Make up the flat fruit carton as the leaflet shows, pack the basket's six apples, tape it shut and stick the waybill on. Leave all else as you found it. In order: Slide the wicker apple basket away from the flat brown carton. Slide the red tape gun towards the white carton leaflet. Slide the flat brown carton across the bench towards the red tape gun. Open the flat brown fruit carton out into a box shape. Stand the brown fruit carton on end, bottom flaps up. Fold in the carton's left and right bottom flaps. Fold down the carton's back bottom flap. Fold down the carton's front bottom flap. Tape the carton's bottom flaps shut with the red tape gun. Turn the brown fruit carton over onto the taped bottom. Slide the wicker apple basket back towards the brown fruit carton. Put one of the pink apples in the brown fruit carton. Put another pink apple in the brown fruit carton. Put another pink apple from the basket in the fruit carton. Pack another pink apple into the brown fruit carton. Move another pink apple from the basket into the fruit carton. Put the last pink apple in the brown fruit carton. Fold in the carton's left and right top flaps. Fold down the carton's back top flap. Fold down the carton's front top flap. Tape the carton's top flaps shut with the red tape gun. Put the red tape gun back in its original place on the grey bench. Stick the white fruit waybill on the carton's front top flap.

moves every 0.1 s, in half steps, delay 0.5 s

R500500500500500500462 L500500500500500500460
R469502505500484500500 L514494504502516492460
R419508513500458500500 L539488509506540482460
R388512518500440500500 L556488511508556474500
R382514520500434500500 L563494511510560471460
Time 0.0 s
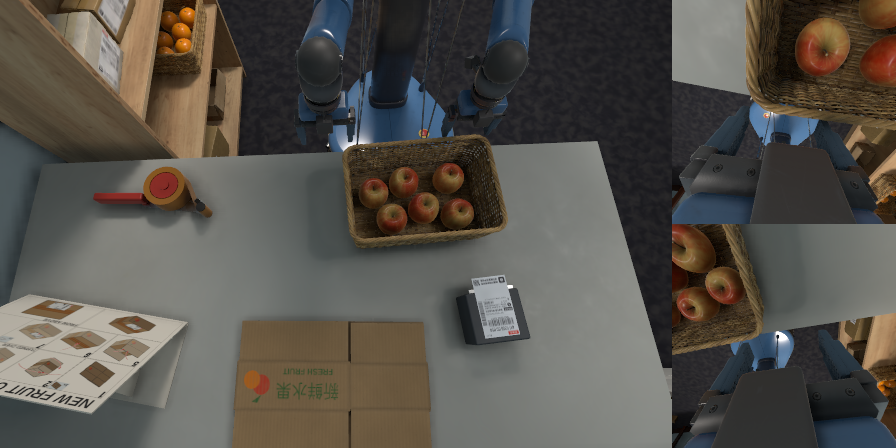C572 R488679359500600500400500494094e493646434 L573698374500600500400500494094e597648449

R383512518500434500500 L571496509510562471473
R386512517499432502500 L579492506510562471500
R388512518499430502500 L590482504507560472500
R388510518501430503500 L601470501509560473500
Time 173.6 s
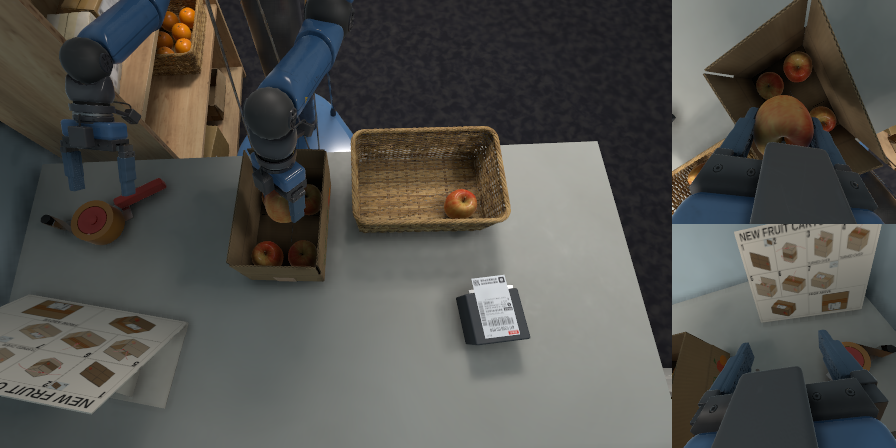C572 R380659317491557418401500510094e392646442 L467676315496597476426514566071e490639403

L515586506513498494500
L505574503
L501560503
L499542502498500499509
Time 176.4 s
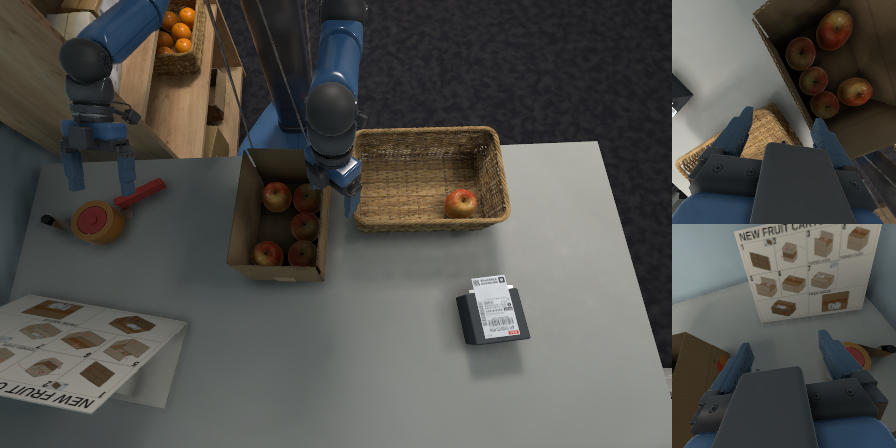C572 R380659317491557418401500510094e392646442 L499671318498598480426513567085e499641406

L619542525504496498500
L620542528504496498500
L620540528504496498500
L615546525504496498500
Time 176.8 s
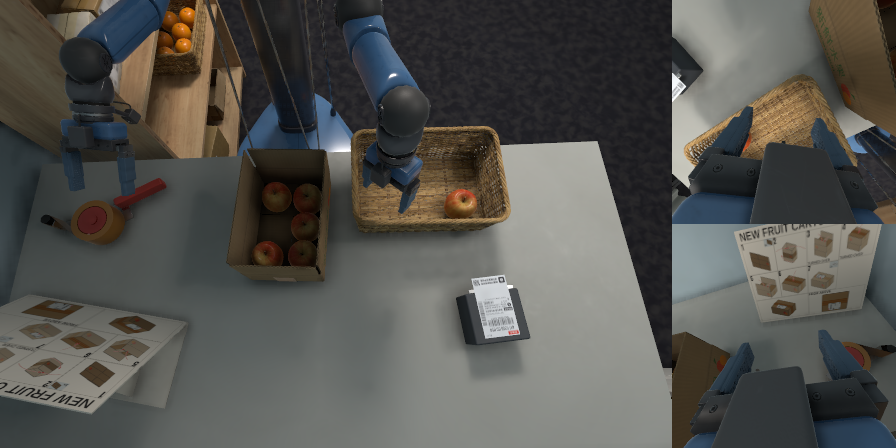C572 R380659317491557418401500510094e392646442 L523678323499598481425512565085e505641408

L607560522503496499500
L576552516503496499500
L535524507
hold
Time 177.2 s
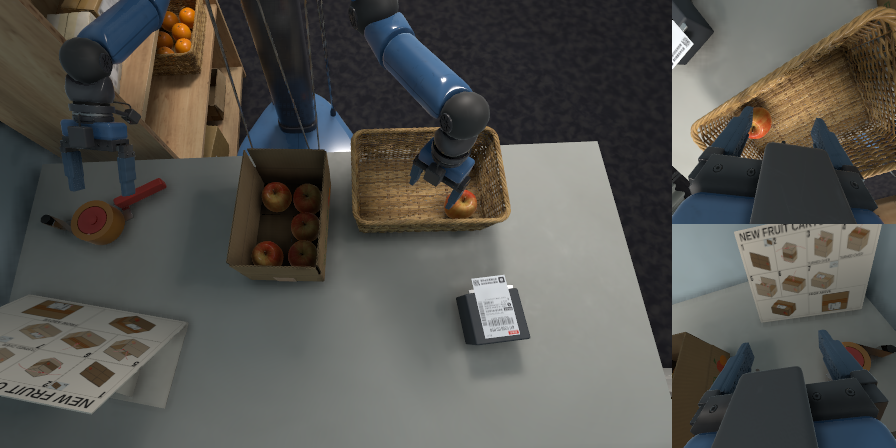C572 R380659317491557418401500510094e392646442 L550687329499599484423510564085e512641409

hold
hold
hold
L502530497
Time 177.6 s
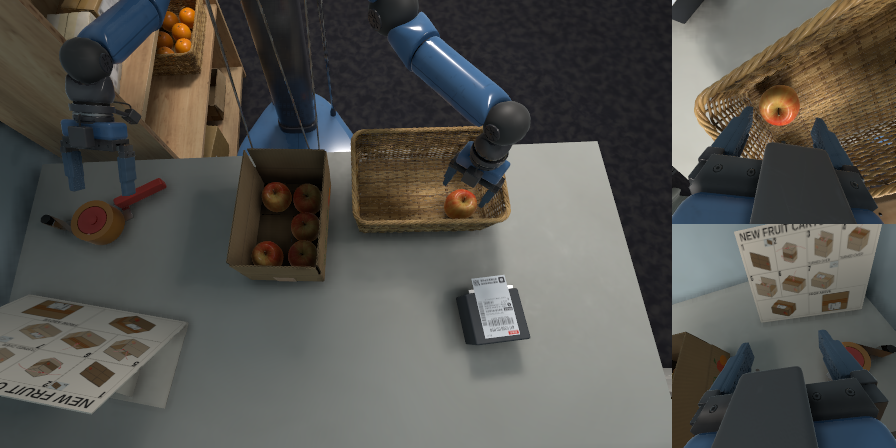C572 R380659317491557418401500510094e392646442 L569698333499599486422508562085e521637406

L505558491
L505564491
L505560496500500500497
L504552498
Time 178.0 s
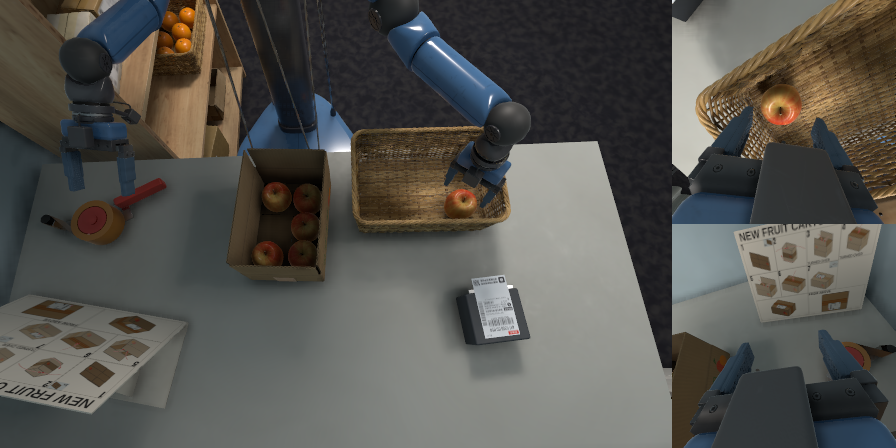C572 R380659317491557418401500510094e392646442 L569698333500599486422509562085e522637405

L503540499
L503520499
L500506500498500499497
hold
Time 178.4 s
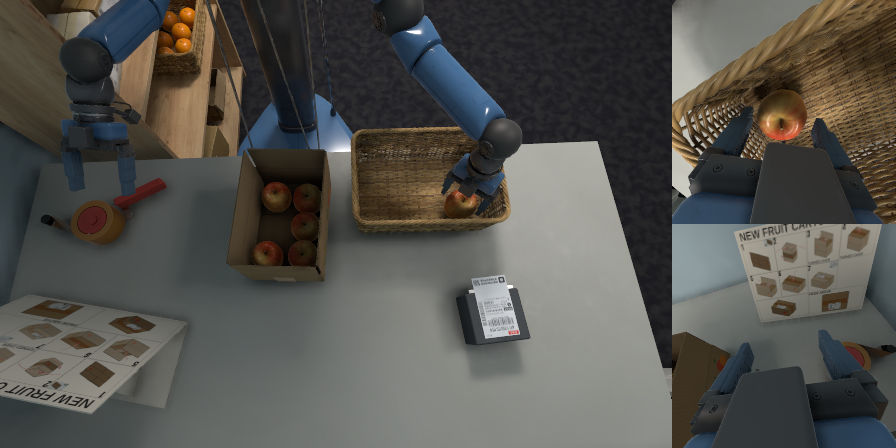C572 R380659317491557418401500510094e392646442 L570712331500599487422508562085e524635402

L499498502500500500497
hold
L499500502500500500497
hold
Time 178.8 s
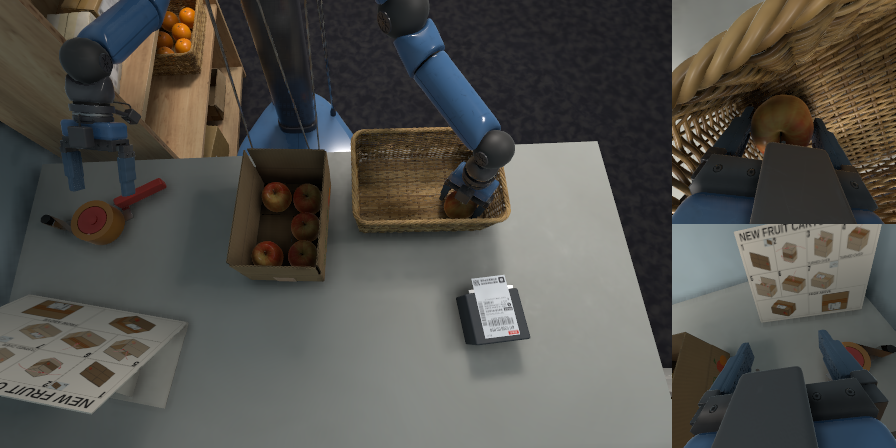C572 R380659317491557418401500510094e392646442 L571717331500599486422509562079e526634400

L499502502500500500497
hold
L500500500500500500497
hold
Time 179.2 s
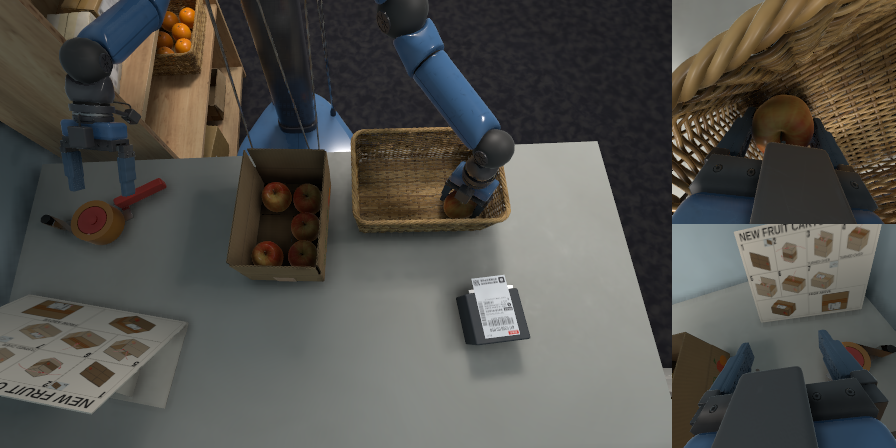C572 R380659317491557418401500510094e392646442 L571717331500599486422509562074e525634401

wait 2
L500458500500500500497
L497416501502498501500
L487394499501486503500
L470398499500470507500
L446422497502450513500
L427446495504432516500
